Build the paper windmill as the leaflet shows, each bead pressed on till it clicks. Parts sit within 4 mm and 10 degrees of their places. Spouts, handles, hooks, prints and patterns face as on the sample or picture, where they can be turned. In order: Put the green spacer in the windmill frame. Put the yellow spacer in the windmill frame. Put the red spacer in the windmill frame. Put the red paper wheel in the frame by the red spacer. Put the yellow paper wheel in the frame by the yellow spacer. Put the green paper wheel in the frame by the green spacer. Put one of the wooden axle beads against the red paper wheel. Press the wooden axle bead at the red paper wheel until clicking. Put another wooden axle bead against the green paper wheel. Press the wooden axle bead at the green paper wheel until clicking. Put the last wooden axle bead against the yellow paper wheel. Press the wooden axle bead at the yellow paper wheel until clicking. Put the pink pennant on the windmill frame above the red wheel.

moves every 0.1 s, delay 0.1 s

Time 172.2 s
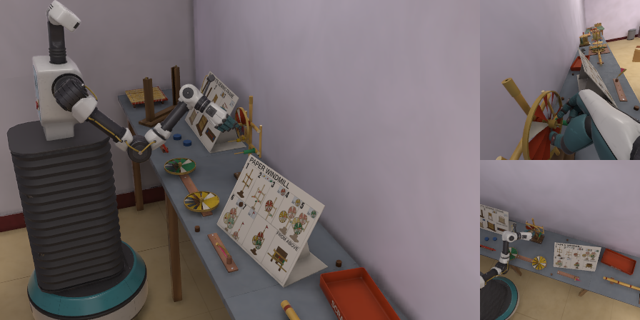C528 R497718733572564527536500407016t515525624i515569625m506543574r490540566l479539559e398744733

R465501483494495503500
R466504481488491505500
R473507481483487507500
R479509482481485509500
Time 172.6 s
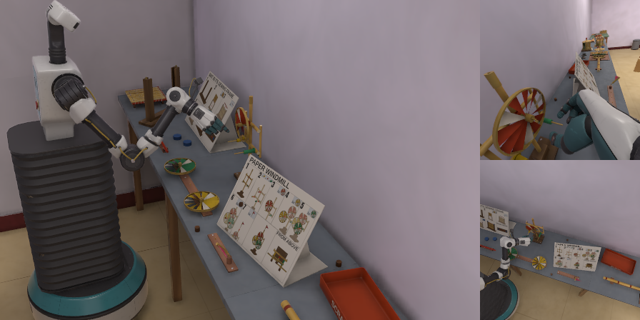C528 R484719726567570526544491411016t515525624i515569625m506543574r490540566l479539559e392749724

R483510482480484509500
R485512482480484509500
R486513481480485508500
R487514481481485508500
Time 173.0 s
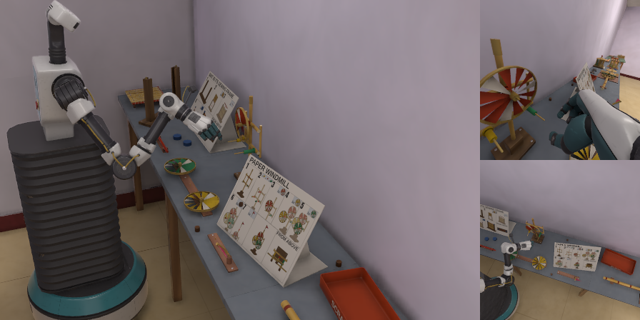C528 R477725718552584517564475427016t515525624i515569625m506543574r490540566l479539559e388751708

R488515482481484508500
R489516482481484509500
R490517483480485509500
R491517483480485508500
